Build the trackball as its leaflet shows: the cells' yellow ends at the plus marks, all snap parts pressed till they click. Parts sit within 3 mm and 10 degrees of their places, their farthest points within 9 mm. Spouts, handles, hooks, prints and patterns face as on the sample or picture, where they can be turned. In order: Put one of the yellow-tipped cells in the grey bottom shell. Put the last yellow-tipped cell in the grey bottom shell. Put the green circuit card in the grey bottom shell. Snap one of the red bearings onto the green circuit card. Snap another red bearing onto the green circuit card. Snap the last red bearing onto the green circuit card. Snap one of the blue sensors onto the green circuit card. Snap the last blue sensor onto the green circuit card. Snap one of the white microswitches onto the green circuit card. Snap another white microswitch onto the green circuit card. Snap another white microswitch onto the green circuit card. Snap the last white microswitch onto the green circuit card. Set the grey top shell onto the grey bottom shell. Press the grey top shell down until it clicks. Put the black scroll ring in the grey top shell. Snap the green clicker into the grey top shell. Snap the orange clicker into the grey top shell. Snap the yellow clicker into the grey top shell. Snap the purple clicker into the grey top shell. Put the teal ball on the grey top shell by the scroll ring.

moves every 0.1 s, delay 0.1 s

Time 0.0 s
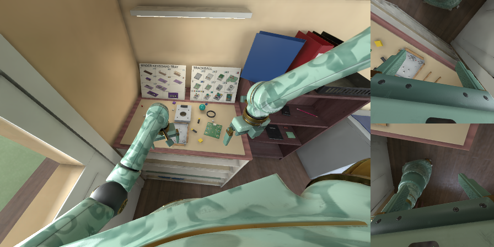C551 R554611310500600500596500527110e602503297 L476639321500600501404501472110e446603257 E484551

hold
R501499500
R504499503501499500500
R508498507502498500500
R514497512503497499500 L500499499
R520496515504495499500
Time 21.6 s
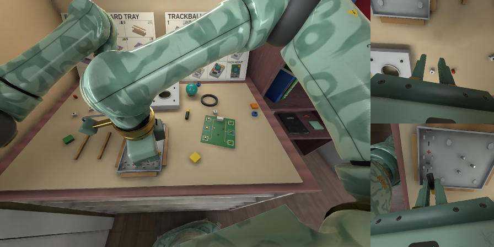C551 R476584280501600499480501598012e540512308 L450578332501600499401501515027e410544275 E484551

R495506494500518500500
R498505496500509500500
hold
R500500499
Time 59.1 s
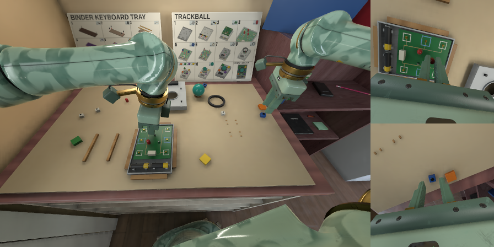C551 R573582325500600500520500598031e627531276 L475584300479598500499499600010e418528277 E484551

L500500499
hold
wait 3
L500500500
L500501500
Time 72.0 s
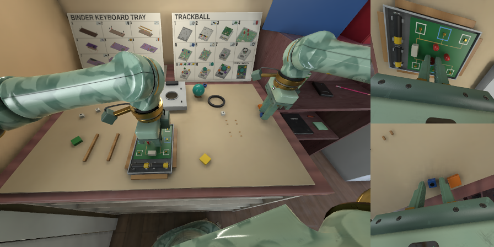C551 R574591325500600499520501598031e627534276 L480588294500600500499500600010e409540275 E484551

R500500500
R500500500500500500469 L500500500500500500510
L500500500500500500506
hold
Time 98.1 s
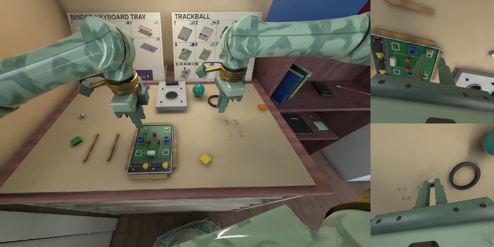C551 R525582323501600500488500599012e594520305 L464579313500600501505499600027e404538272 E484551

R451498480499503500500 L489499549501516500500
R450499480500503500500 L488500552501517500500
R450500480500504501500 L488500551501517500500
R450502480500504501500 L489501547502516500500
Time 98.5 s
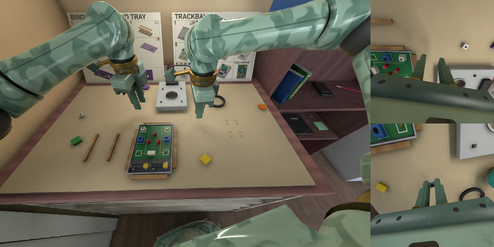C551 R503582314501600499493501600012e574515310 L459579335501600500530500595027e417541278 E484551

R453503481500503501500 L491503540502513500500
R462505485500502501500e462497501 L494506525502509501500
R473506489500502501500 L497507512
R486504494 L499505505501501501500
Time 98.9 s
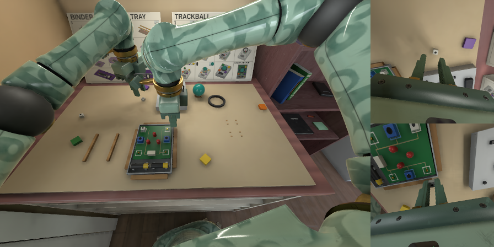C551 R486584308501600499497501600012e556514311 L456581347500600500543500590027e428541281 E484551

R495503498 L500502501
L500500500501500500500
hold
hold
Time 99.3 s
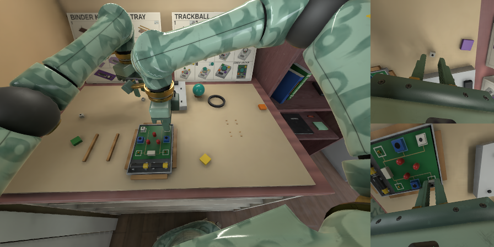C551 R485585307501600499497501600012e555514311 L456582347500600501543499590027e428542281 E484551

hold
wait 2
R500501499
R500502499
R500503499
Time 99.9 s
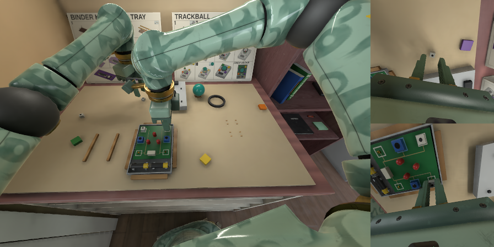C551 R485586307501600499497501600012e555515311 L456582347500600501543499590027e428542281 E484551

R500504500
R500503500
R500503499
R500503499
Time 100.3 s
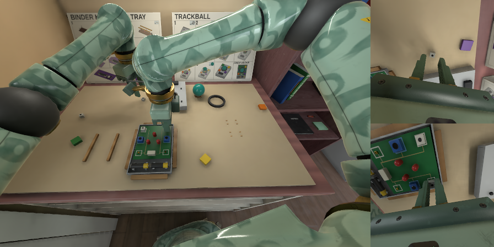C551 R485587307501600499497501600012e555516312 L456582347500600501543499590027e428542281 E484551

R500504499
R500505500
R500508499
R500510499
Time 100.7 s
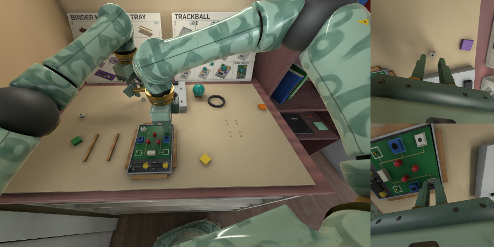C551 R484588308500600499497501600012e554516312 L456582347500600501543499590027e428542281 E484551

R500511499
R501512499
hold
R501510499
R501506499 L500500501
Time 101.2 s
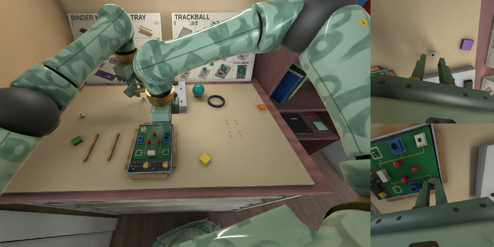C551 R484588308500600500498500600012e554516312 L456582347500600501543499590027e428542282 E484551

R501502499
R501499499
R500497499
R500496500
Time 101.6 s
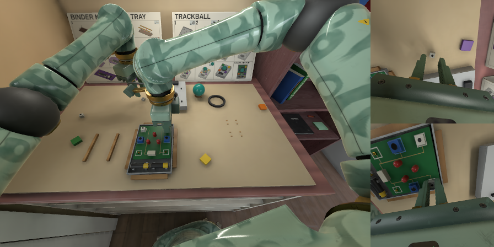C551 R485588307501600499497501600012e555516312 L456582347500600501543499590027e428542281 E484551

hold
hold
hold
R500499499 L501501499
R500500499 L501504499
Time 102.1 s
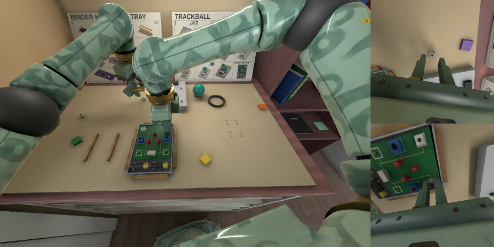C551 R485588307501600499497501600012e554516312 L456582347500600501543499590027e428542281 E484551

L501509500
R500500499 L500513500499501500500
R500500499 L500515499
L501514499
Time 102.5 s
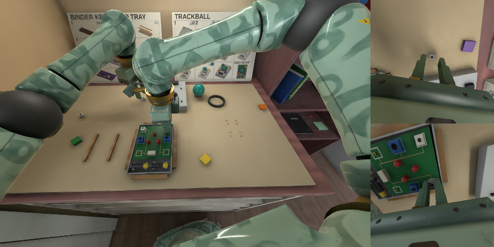C551 R485588307501600499497501600012e554516312 L456587347500600500544500590027e429545281 E484551

L500510499
L500505500
L500501500
hold
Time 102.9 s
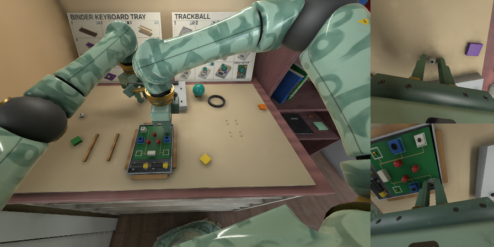C551 R485588307501600499497501600012e555516312 L456590348500600500544500590027e429547281 E484551

R500499500500500500510 L500499499500500501473
R500499500500500500506
hold
R501500499
